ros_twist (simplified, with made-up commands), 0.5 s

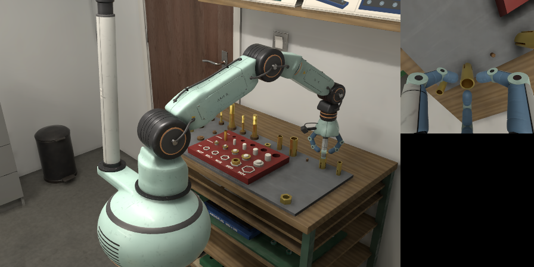R 636 -113 891, 1 0 -100, 86 51 1, 36, tips 0 -26 132, 23 13 132, -22 13 132. Base. Camera -627 -891 1681, 58 69 -44, 76 -65 -3

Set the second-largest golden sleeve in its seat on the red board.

twist: {linear: {x: 0.001, y: 0.000, z: -0.018}, angular: {x: 0.00, y: 0.00, z: 0.00}}
gripper: {position: 0.025}
thumb: {thumb_x: 0.000, thumb_y: 0.012, thumb_z: 0.000}
index: {index_x: -0.013, index_y: -0.006, index_z: 0.000}
middle: {middle_x: 0.013, middle_y: -0.006, middle_z: 0.000}
cmd_vel: {linear: {x: 0.000, y: 0.000}, angular: {z: 0.000}}
